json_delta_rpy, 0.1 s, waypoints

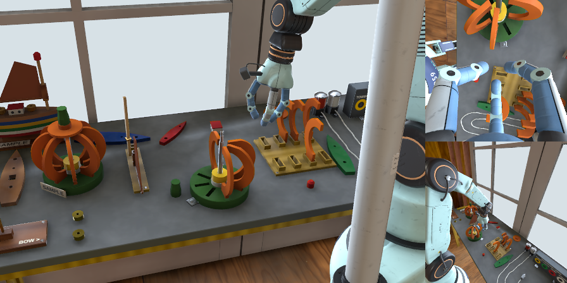R 354 61 196, 0 19 -98, 80 -59 -12, 29, tips 0 -22 147, 20 12 146, -19 11 147. Base. Camera -351 691 737, 69 -47 -55, -55 -84 3

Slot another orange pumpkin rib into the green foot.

{"arm": {"position": {"x": -6.5, "y": -72.7, "z": 10.9}, "rotation": {"roll": -6.6, "pitch": 8.4, "yaw": -27.4}, "thumb": {"thumb_x": 0.0, "thumb_y": 0.7, "thumb_z": -0.1}, "index": {"index_x": 0.2, "index_y": 0.0, "index_z": 0.0}, "middle": {"middle_x": 0.8, "middle_y": -0.8, "middle_z": -0.1}}, "base": {"forward": -0.1, "left": 0.4, "turn_left": 0.0}}
